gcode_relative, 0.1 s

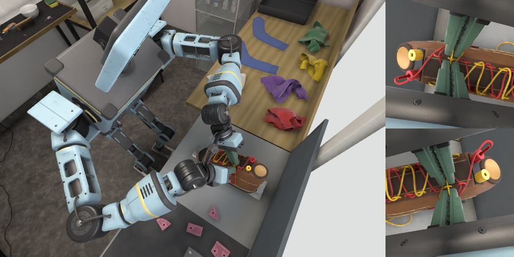R 626 -52 165, 46 61 -65, 81 1 58, 3. L 622 -17 170, 57 -22 -79, -81 -1 -59, 3. Base. Camera 652 -301 876, -29 40 -87, 84 54 -4

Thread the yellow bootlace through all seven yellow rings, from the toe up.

T1 G91 G1 X-0.3 Y0.0 Z-0.3 A0.0 B0.0 C0.0 S17.9
T2 G91 G1 X0.0 Y0.0 Z0.0 A0.0 B0.0 C0.0 S0.0
